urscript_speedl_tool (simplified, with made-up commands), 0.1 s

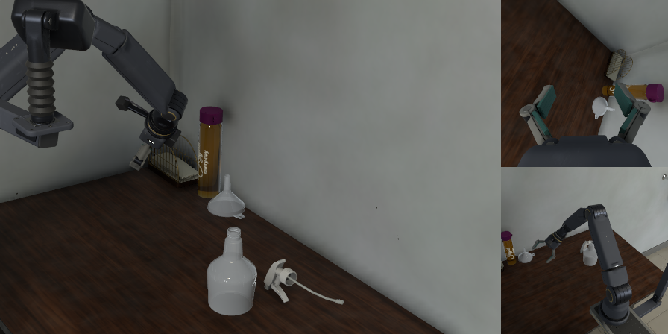R -201 744 1752, -31 70 64, 37 -53 76, 96. Camera 967, 2 41 91, 100 -5 0

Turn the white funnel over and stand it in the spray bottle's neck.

speedl(in_tool([-0.138, 0.062, 0.083, -0.74, 0.21, 0.86]), a=5)
rq_move(0)
